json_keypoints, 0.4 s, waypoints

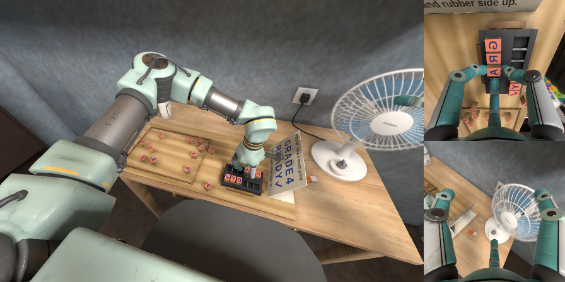R 448 -315 388, 84 36 -41, 33 -93 -15, 142, tips 0 -82 147, 71 41 147, -71 41 147. L 439 -10 52, 2 1 -100, -88 -48 -2, 22, tips 0 20 147, 18 -12 147, -14 -8 145. Base. Head 16 47. Camera 102 20 547, 66 19 -73, 28 -96 0
{"right": {"points": [347.3, -358.2, 436.6, 421.1, -239.2, 399.7, 475.0, -390.2, 376.1], "thumb": [0.0, -81.8, 146.7], "index": [70.7, 40.8, 146.7], "middle": [-70.7, 40.8, 146.7]}, "left": {"points": [436.2, -10.5, 172.0, 420.8, -19.6, 51.5, 457.4, 0.5, 52.5], "thumb": [0.0, 19.6, 146.6], "index": [18.1, -11.7, 146.9], "middle": [-13.5, -7.5, 144.8]}, "base": [0.0, 0.0, 0.000], "head": [0.285, 0.815]}

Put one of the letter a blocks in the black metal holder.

{"right": {"points": [347.4, -358.1, 436.6, 421.1, -239.0, 399.7, 475.0, -390.1, 376.1]}, "left": {"points": [437.0, -10.8, 167.8, 427.9, -16.4, 47.5, 451.8, -3.3, 48.2], "thumb": [0.0, 15.4, 145.6], "index": [14.0, -7.6, 145.3], "middle": [-13.5, -7.4, 144.9]}, "base": [0.0, -0.2, 0.000]}
